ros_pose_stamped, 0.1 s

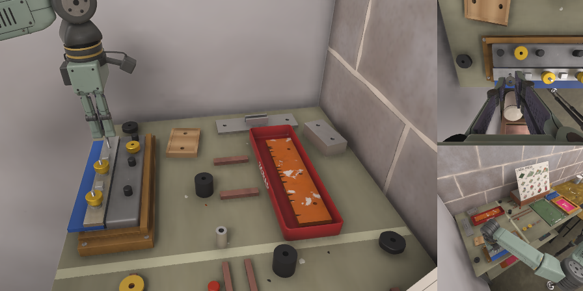R 812 56 103, 0 0 -100, -82 -57 0, 18. Base. Camera 391 -442 484, 71 39 -59, 47 -88 -3
pose: {position: {x: 0.8119, y: 0.0561, z: 0.1026}, orientation: {x: 0.886, y: -0.464, z: -0.001, w: 0.001}}
gripper: {position: 0.0180}
base: {forward: 0.0000, left: 0.0000, turn_left: 0.000}

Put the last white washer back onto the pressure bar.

pose: {position: {x: 0.8119, y: 0.0561, z: 0.1006}, orientation: {x: 0.886, y: -0.464, z: 0.000, w: 0.001}}
gripper: {position: 0.0159}
base: {forward: -0.0002, left: 0.0001, turn_left: 0.000}
